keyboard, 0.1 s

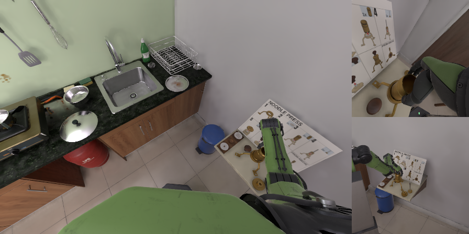R 509 737 230, -4 100 3, 65 5 -76, 61, tips 14 8 124, 24 84 126, 6 85 125, -10 41 60. Base. Camera 918, 0 84 54, 100 0 0

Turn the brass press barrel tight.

> q11 x1 ring 0 0 2
